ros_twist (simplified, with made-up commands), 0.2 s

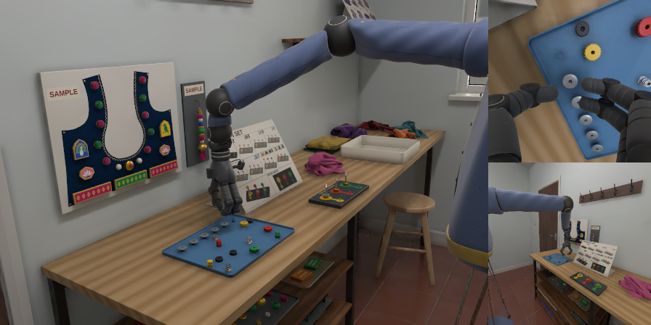R 888 -68 59, 0 -1 -100, -93 37 0, 29, tips 0 -27 159, 15 25 160, -15 25 160. Camera 3 915 581, 61 -75 -26, -78 -62 -4

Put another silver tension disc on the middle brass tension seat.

twist: {linear: {x: 0.002, y: 0.005, z: -0.031}, angular: {x: -0.01, y: 0.04, z: 0.06}}
gripper: {position: 0.029}
thumb: {thumb_x: 0.000, thumb_y: 0.000, thumb_z: 0.000}
index: {index_x: 0.000, index_y: 0.000, index_z: 0.000}
middle: {middle_x: 0.000, middle_y: 0.000, middle_z: 0.000}
